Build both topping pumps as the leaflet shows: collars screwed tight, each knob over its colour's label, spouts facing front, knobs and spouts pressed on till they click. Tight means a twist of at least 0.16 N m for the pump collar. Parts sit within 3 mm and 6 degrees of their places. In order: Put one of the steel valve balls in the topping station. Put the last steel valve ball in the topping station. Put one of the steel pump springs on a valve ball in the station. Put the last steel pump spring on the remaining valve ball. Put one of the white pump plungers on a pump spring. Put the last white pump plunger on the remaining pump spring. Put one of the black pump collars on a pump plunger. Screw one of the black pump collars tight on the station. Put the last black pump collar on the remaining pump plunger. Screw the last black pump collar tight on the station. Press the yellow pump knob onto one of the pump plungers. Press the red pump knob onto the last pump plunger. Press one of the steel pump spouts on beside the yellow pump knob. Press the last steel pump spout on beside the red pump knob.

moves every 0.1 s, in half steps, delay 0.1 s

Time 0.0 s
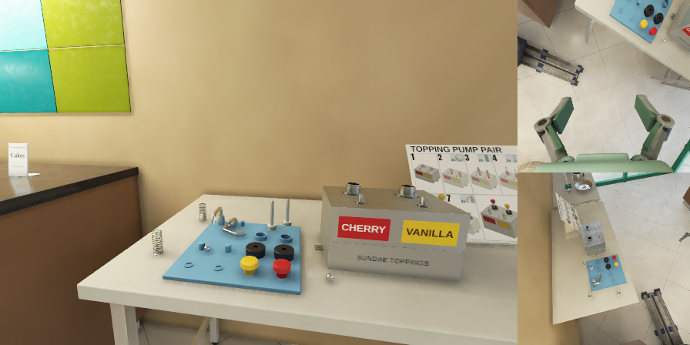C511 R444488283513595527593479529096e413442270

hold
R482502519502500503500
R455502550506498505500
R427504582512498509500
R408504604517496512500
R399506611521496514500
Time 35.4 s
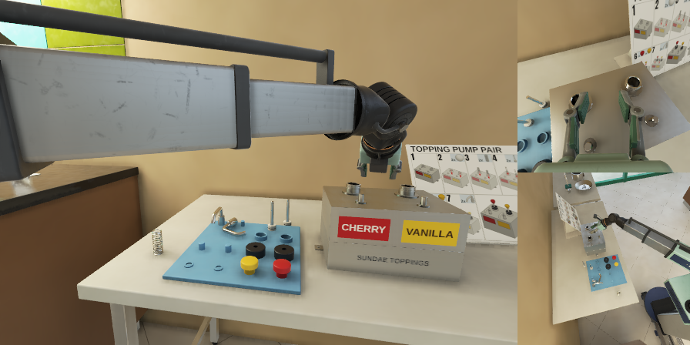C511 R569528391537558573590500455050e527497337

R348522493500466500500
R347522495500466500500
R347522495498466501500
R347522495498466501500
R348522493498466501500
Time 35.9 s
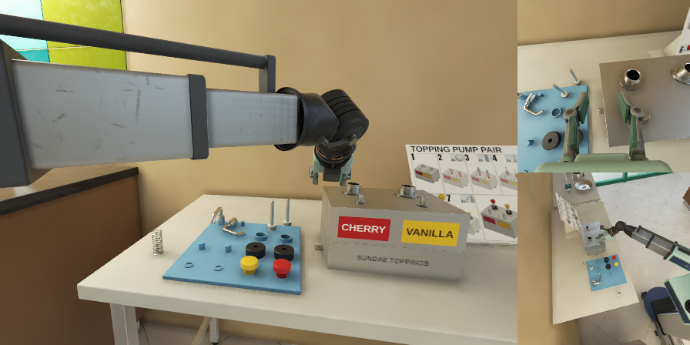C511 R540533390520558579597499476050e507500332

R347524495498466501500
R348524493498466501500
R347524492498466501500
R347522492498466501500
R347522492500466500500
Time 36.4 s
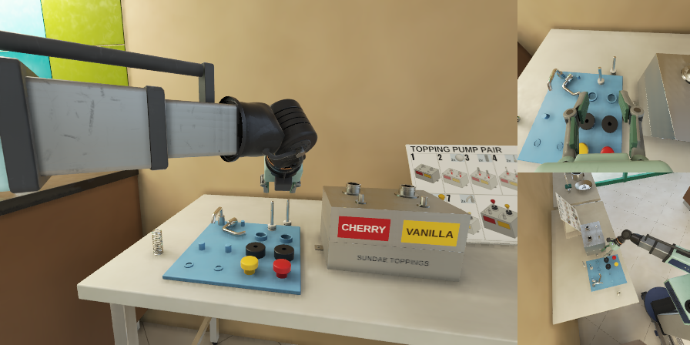C511 R510537388501559581600499499050e488503329

R347522492500466500500
R347524492498464501500
R347522492498466501500
R347522492498466501500
R347522492498466501500
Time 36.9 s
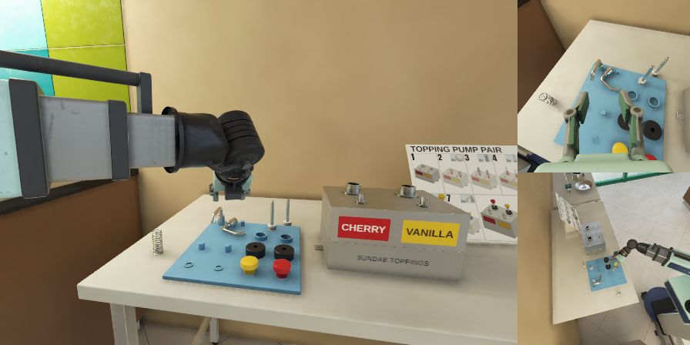C511 R480542387483560578598500521050e470507327

R348526493498466501500
R351532496498464501500
R359542500498466501500
R387550501500472500500
R418556502500480500500
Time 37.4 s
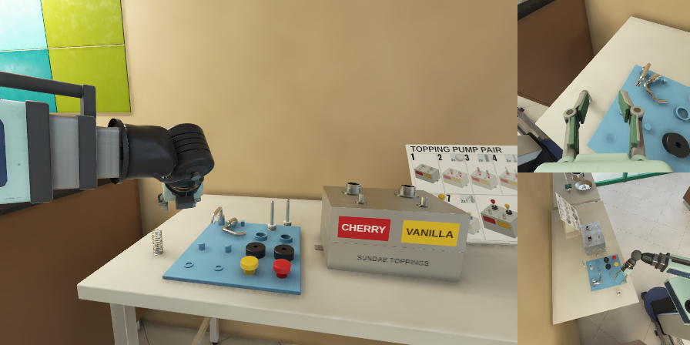C511 R451547386466560572590500543050e453511328

R454544503
R478528502498494501500
hold
hold
hold
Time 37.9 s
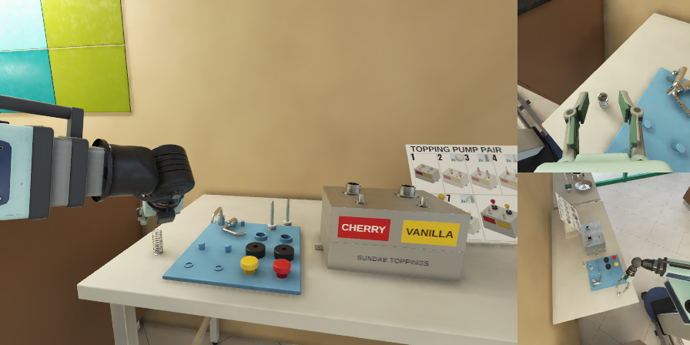C511 R440555387459560569586500551050e447517329

R500500500
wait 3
R495518506
R490538513502500499500
R486554518
R485558519
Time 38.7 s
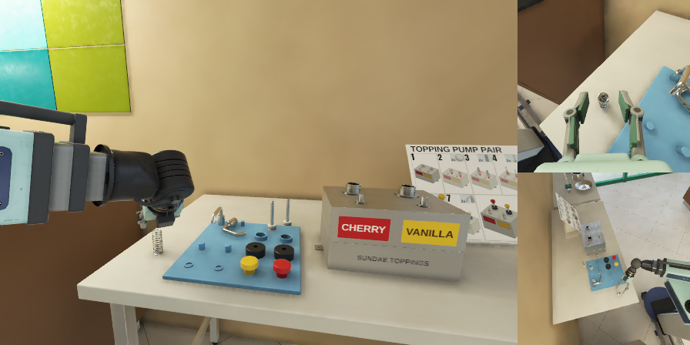C511 R439558388459560569586500551050e447518330

R487550515
R491540512
R495524506
hold
hold
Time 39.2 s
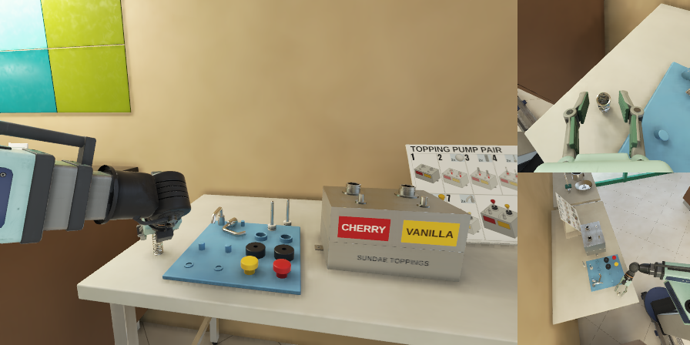C511 R437567390459560569586500551050e445526333

R500502500500500500469
hold
hold
hold
hold
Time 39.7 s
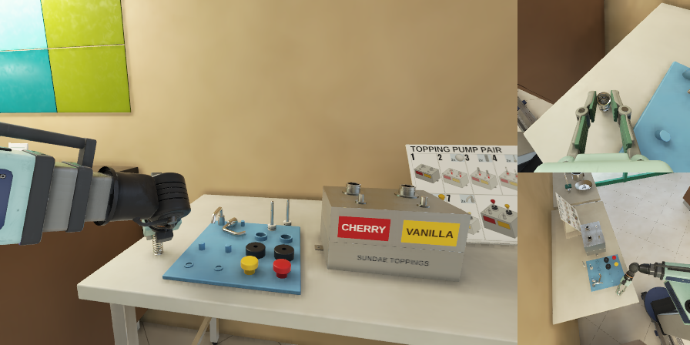C511 R437567390459560569586500551024e445526333

hold
R500500500500500500495
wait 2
R500468500
R506438501500502500500
R532422503500506500500
R565424505500514500500
R601436510501522502500
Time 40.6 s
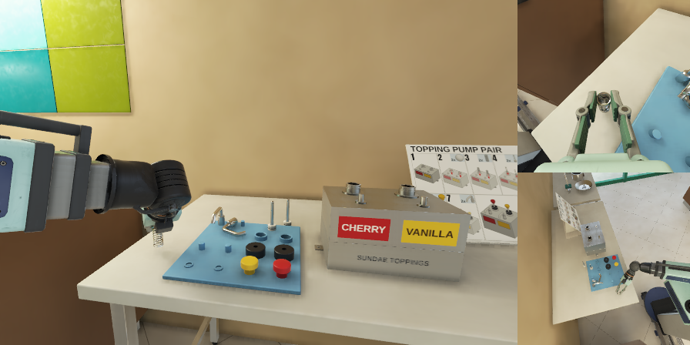C511 R438560390460560569587500550023e445521332

R621444513501530502500
R634452513500534500500
R638454512500536500500
R641456512502536499500
R643456511502536499500
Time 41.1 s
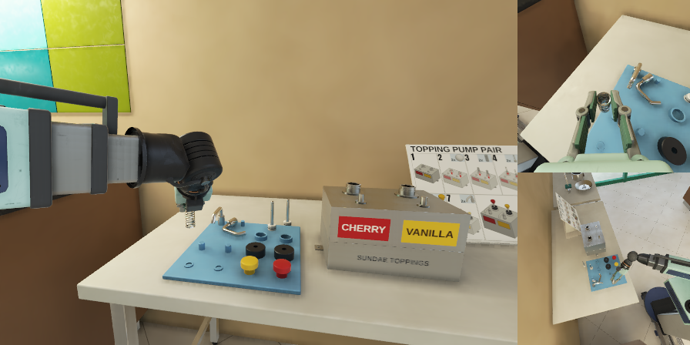C511 R461549393473560575594501534023e458512332

R643458511502536499500
R643458511500538500500
R641458512500538500500
R641458512500538500500
R641458512500536500500
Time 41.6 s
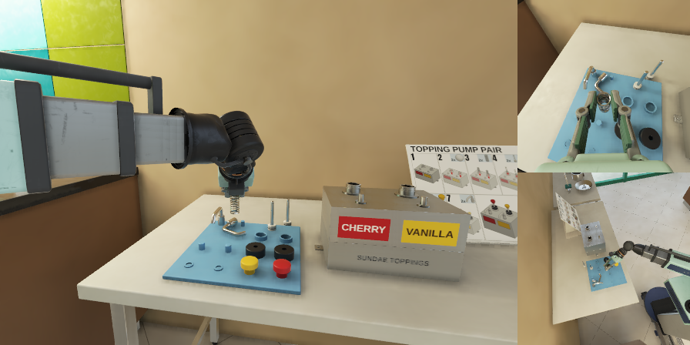C511 R488541395492560580600500510023e474506334

R643458511500536500500
R643456511502536499500
R643456511500538497500
R641456510500538497500
R640456511500538500500
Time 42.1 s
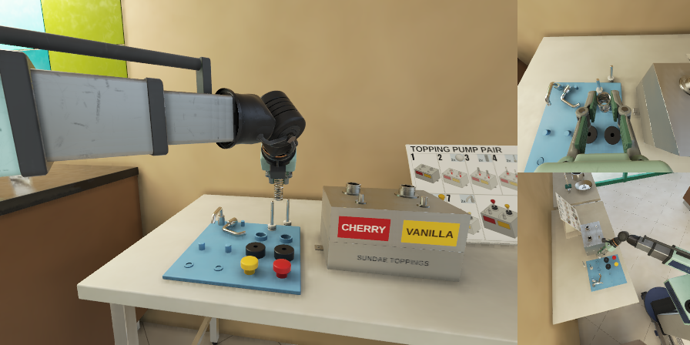C511 R516532397511560579599500486023e490499337

R641458510500536500500
R644458510500536500500
R643458511500536500500
R640462511500536500500
R620476508500530500500
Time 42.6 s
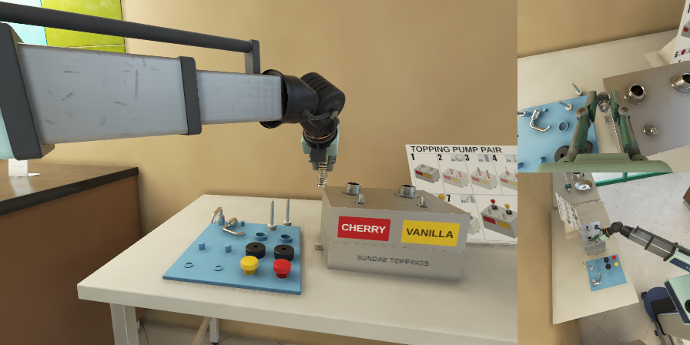C511 R544524399530560574592501462023e506491343

R599490507502524499500
R564498504
hold
R513500500
hold
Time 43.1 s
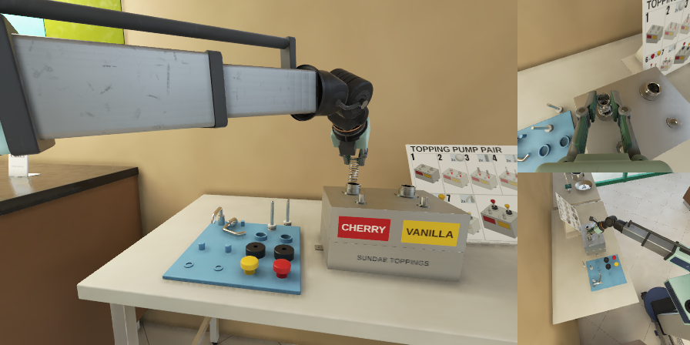C511 R562521401541560569586501449023e518489348

hold
hold
R499504498
R499510498
R499514498
R499518498
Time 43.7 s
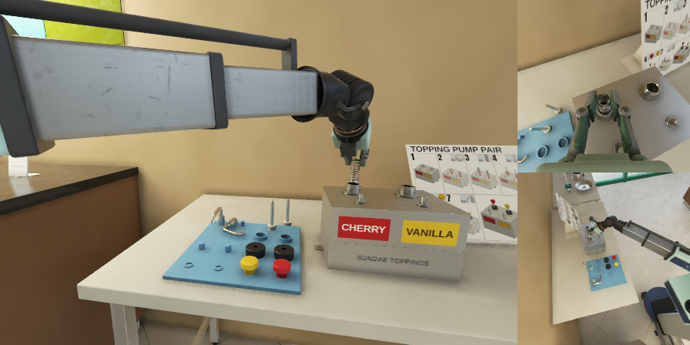C511 R562522400541560569586501448023e518490348

R500522500
R500526500
R500534500
R498538501
R498540501
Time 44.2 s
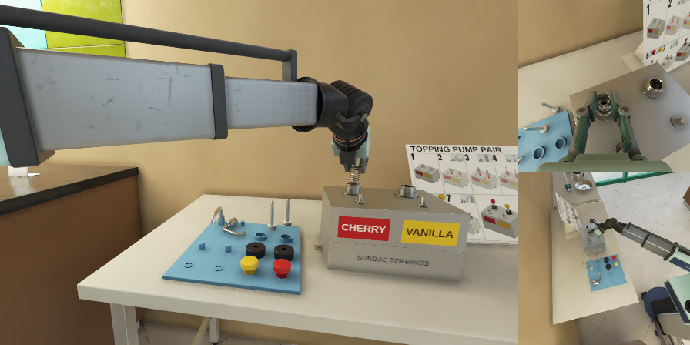C511 R562527400541560569586501448023e518494347

R500536500500500500519
R500526500
hold
hold
hold
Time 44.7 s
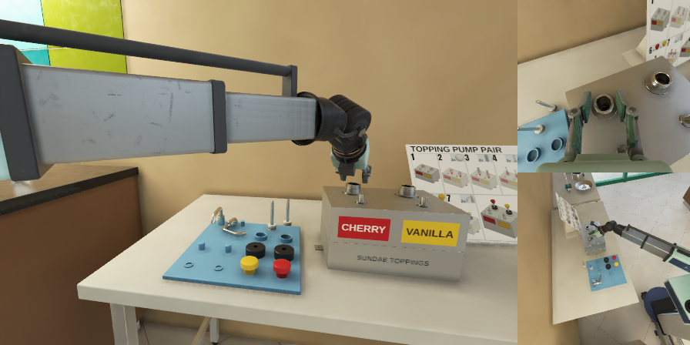C511 R562533400541560569586501448043e518499347

hold
hold
hold
hold
hold
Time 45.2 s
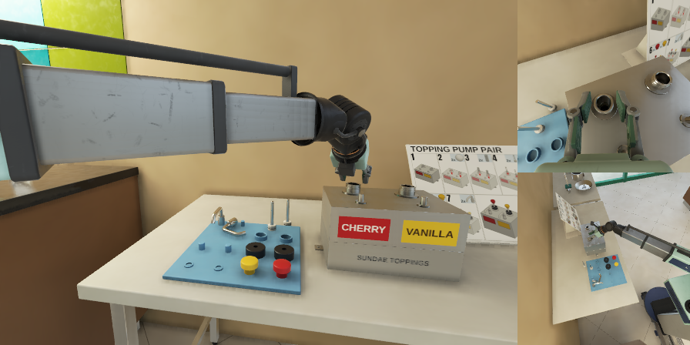C511 R562533400541560569586501448042e518499348

R474482495500498500503
R444470496500494500503
R409480507502490499500
R389504523502486499500
R378530536503484498500
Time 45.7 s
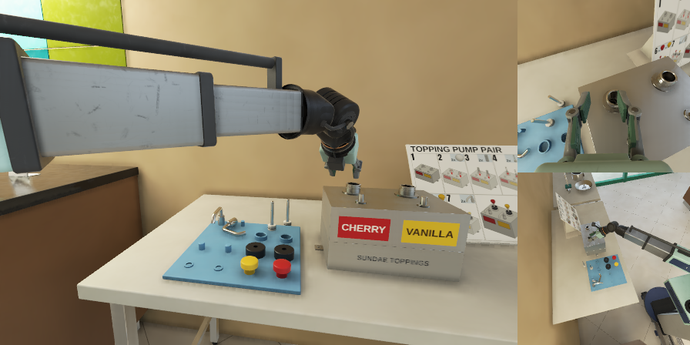C511 R553529400539559570587500451045e512497346

R375544544503482498500
R376550545503482498500
R375552548504482499500
R375554548504482499500
R379552546503482500500
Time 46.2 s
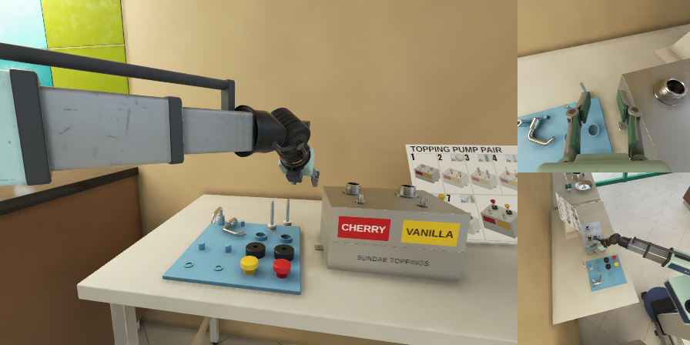C511 R529538409532557576592500461045e494504350

R389548540503486500500
R407540534502488499500
R437526523
hold
hold
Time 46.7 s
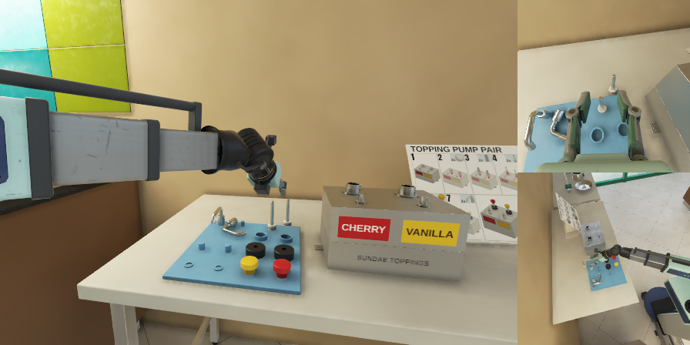C511 R510546416526556579595500469045e479512353

hold
hold
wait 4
R502522506
R503544513
R505562519
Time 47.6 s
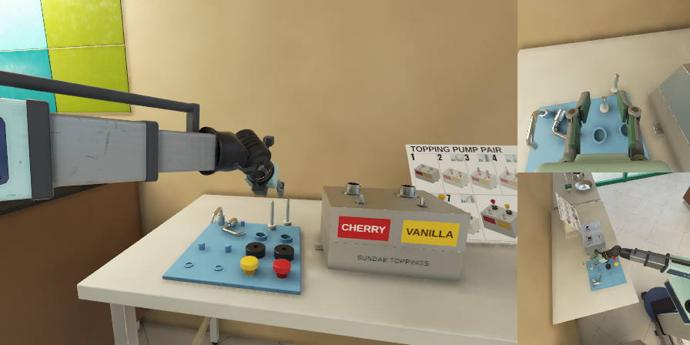C511 R510547417525556579595500470045e478513354

R506566521498502501500
R505556519
R504544515
R502526509
hold
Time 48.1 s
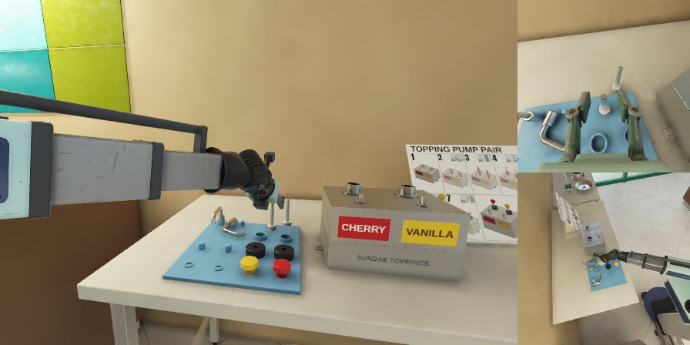C511 R511558420526556578595500469046e479522358

hold
R500502500500500500460
R500502500500500500460
R500500500500500500460
R500500500500500500475
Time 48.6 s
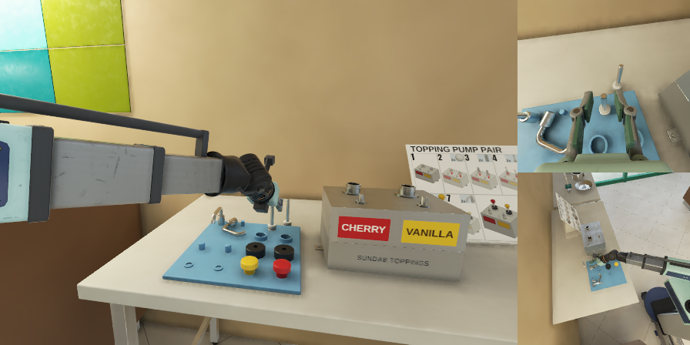C511 R511560421526557578595500469025e479524358

hold
hold
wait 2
R502470499
R502436499
R502400499500502500500
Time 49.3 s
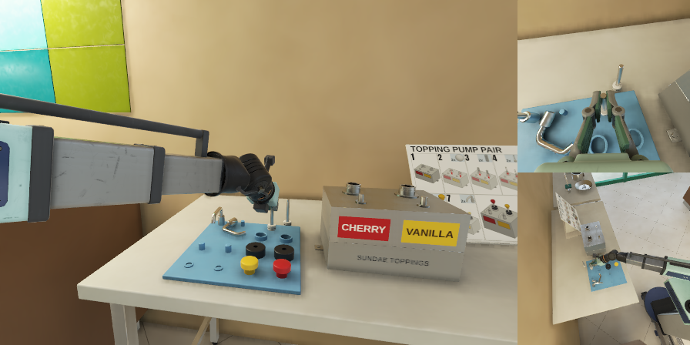C511 R511559421526557578595500469009e479523358

R504378499500504500500
R515364496500508500500
R531360491501512502500
R559370482503514500500
R586388474502514499500
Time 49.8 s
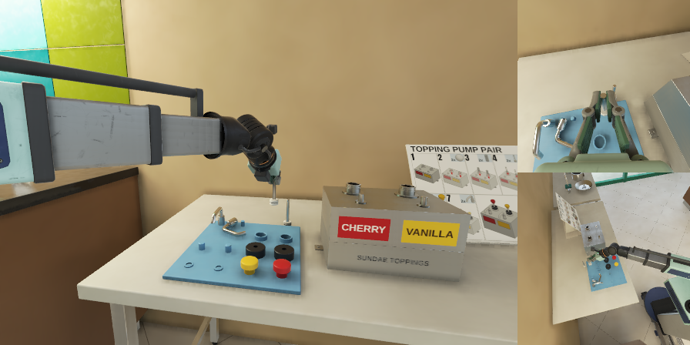C511 R513536420528557577594500466009e479504358

R613414466502514499500
R629436461500514500500
R638452456500514500500
R644462454500514500500
R646466453500514500500
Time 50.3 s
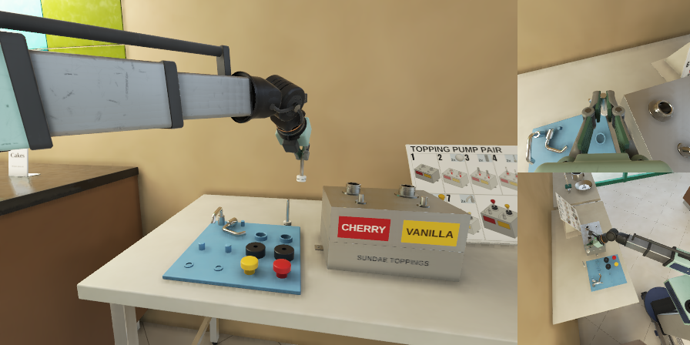C511 R533519414535557575590501457009e495489355

R646468453500514500500
R647470455500514500500
R647470455500514500500
R647470455500514497500
R646472453500514497500
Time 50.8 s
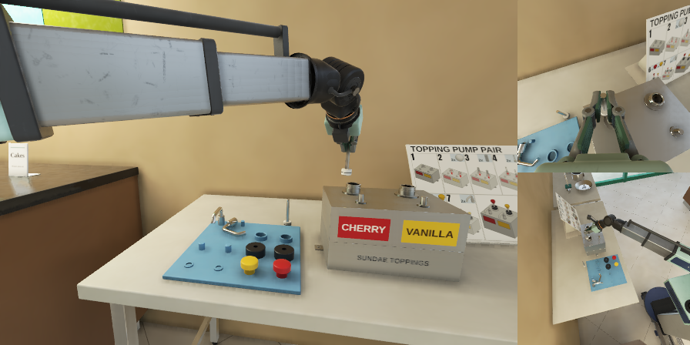C511 R562513405541557571586501449009e518484351

R646482453499514498500
R640498455500514500500
R610528466500512500500
R574550475500510500500
R537546486
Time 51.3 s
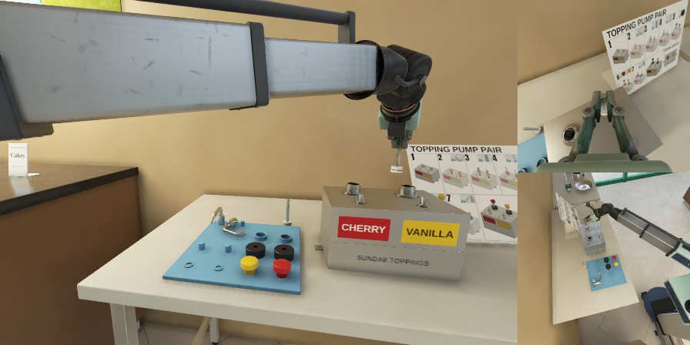C511 R589511396548557567581500442009e540482346

hold
hold
hold
hold
hold
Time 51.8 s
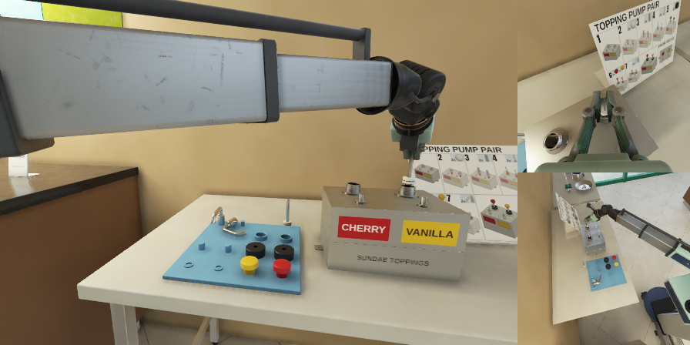C511 R594517395550557566580500440009e544487345

R500504503
R500506503
R500510503
R500514500
R500516500
R500520500
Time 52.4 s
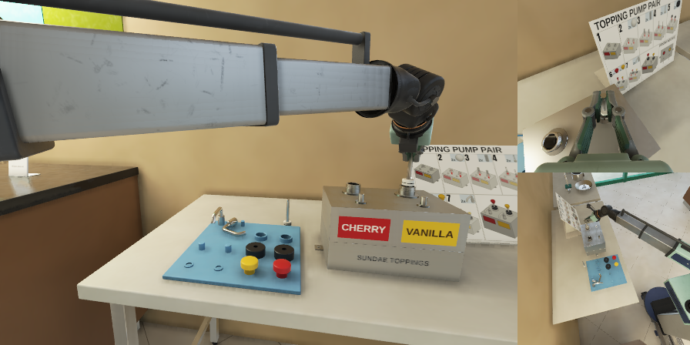C511 R594519395550557566580500440009e544488346

R500526500
R500532500
R500532500
R500532500
R500528500
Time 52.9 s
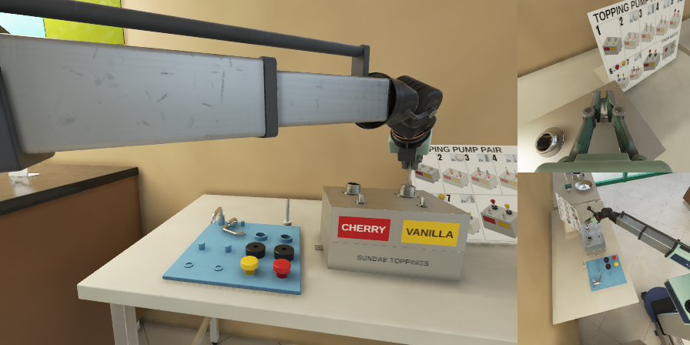C511 R594524395550557566580500440009e544492346

R500520500500500500531
R500512500
hold
hold
hold
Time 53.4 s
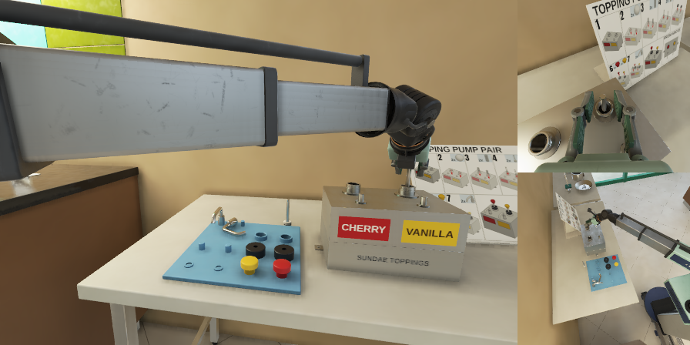C511 R594527395550557566580500440041e544496346

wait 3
R494458495500498500504
R482420493500494500500
R453398501502490499500
R422410517502488499500
R397454537500486500500
